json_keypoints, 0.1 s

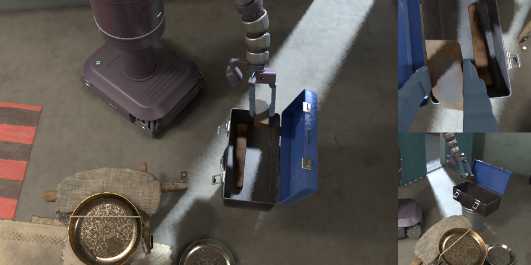R 663 -11 482, 34 -37 -87, -83 -55 -9, 56. Camera 1014 -798 1938, -28 36 -89, 77 63 1
{"arm": {"points": [622.7, 33.7, 585.7, 694.8, 10.2, 485.3, 632.1, -31.5, 478.5]}}

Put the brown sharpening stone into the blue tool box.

{"arm": {"points": [623.9, 31.3, 579.9, 692.8, 7.4, 479.0, 638.6, -30.4, 472.7]}}
